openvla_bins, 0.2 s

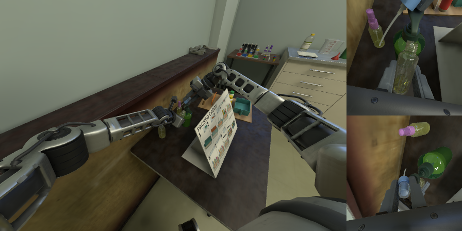R 74 -80 615, -65 53 55, 76 53 38, 20. L 39 19 641, 45 9 89, 76 49 -43, 29. Base. Head -19 41. Camera 528, 0 -75 -66

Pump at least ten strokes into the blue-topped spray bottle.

130 140 139 128 128 128 0 128 128 128 128 128 128 0 128 128 128 128 128
